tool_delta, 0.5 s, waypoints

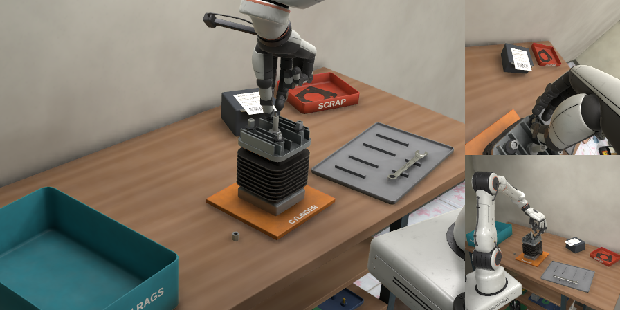R 97 688 1444, 0 100 -1, 34 1 94, 14, tips 22 49 176, 34 84 178, 9 84 178, -14 57 94, -30 56 84. Base. Camera 904, 1 49 87, 100 -2 0

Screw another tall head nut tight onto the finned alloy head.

R497501505498501418493t500503500i500495500m500496500r500500500l500500500 B500500500
